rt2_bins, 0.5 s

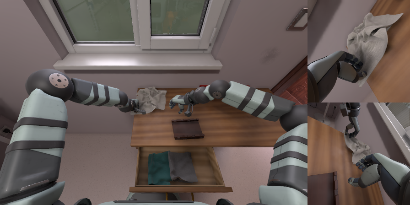R 522 -123 891, -1 1 -100, 70 71 0, 40, tips 12 13 104, 17 65 105, 3 66 105, -10 66 102. L 575 110 812, 2 0 -100, -99 10 -2, 19, tips 13 -25 104, 18 -57 105, 3 -57 105, -11 -56 102. Base. Head 0 50. Camera 131 -1 1420, 64 0 -77, 0 -100 0

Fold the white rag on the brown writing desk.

0 128 128 128 128 128 128 129 128 128 128 128 128 128 128 128 128 128 128 128 127 128 128 128 128 128 255 130 109 120 128 140 124 128 135 126 128 130 128 128 128 128 128 128
